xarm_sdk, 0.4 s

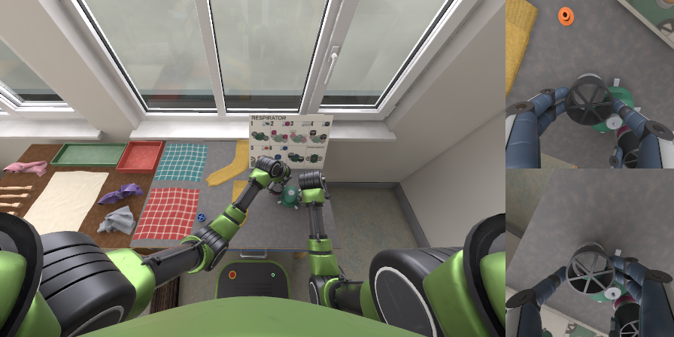R 462 -262 839, 0 0 -100, -66 75 0, 57, tips 0 -38 145, 12 36 146, -12 38 147. L 509 -123 840, 0 -1 -100, 45 -89 1, 58, tips 0 38 145, 12 -38 146, -12 -37 146. Base. Head 0 57. Camera 103 -1 1633, 54 0 -84, 0 -100 0
right.set_servo_cartesian([462.1, -262.4, 839.1, 180.0, 0.4, -138.6])
right.set_gripper_position(387)
right.move_thumb(0.0, -37.6, 145.2)
right.move_index(11.5, 36.2, 146.3)
right.move_middle(-11.5, 37.6, 146.5)
left.set_servo_cartesian([508.9, -123.4, 840.0, 179.5, 0.1, 26.5])
left.set_gripper_position(392)
left.move_thumb(0.0, 37.7, 145.1)
left.move_index(11.5, -37.8, 146.5)
left.move_middle(-11.5, -37.3, 146.4)
base.move(0.0, 0.0, 0.0)
head.move(0.1, 57.2)

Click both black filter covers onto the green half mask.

right.set_servo_cartesian([461.6, -261.7, 830.9, 180.0, -0.3, -138.1])
right.set_gripper_position(288)
right.move_thumb(0.0, -29.5, 144.2)
right.move_index(11.5, 29.0, 145.4)
right.move_middle(-11.5, 30.4, 145.6)
left.set_servo_cartesian([508.8, -123.4, 831.6, 180.0, -0.1, 26.5])
left.set_gripper_position(293)
left.move_thumb(0.0, 29.6, 144.2)
left.move_index(11.5, -30.6, 145.5)
left.move_middle(-11.5, -30.1, 145.4)
base.move(0.2, 0.0, 0.0)
